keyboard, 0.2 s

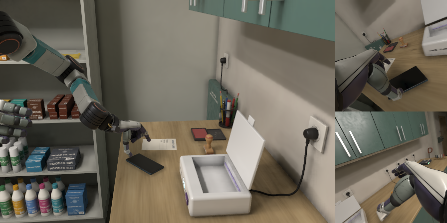R -255 190 486, 83 39 39, 51 -27 -82, 93, tips 15 -10 122, 21 103 119, 4 105 123, -13 105 119, -28 101 98. L -103 512 987, 30 95 7, -66 26 -70, 52, tips 15 1 122, 16 -96 121, 6 -36 87, -8 -32 78, -18 -32 70. Camera 592, 0 35 94, 100 0 0

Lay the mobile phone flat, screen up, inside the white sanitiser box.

L> d2 f4 w1 j1 little 0 0 1
